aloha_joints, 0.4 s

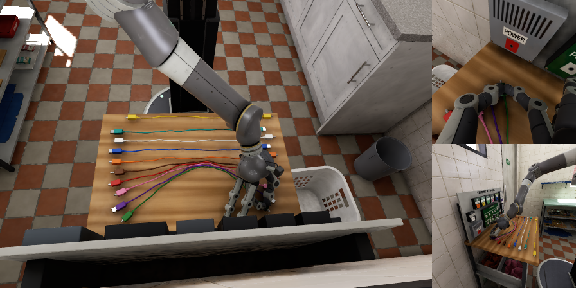R joints 34 95 47 99 20 -44 18, 701 140 831, 67 24 -71, 41 -91 8, 0, tips 0 -10 175, 30 121 161, 0 8 178, -30 121 161. Torso joints 969. Camera 863 -119 1565, -45 17 -88, 16 98 11
[0.596, 1.660, 0.819, 1.726, 0.355, -0.769, 0.320, 0.00, 0.000, -0.010, 0.175, 0.030, 0.121, 0.161, 0.000, 0.008, 0.178, -0.030, 0.121, 0.161, 0.969]

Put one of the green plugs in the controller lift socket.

[0.633, 1.654, 0.804, 1.733, 0.319, -0.739, 0.318, 0.00, 0.000, 0.007, 0.167, 0.030, 0.108, 0.170, 0.000, -0.019, 0.163, -0.030, 0.108, 0.170, 0.968]
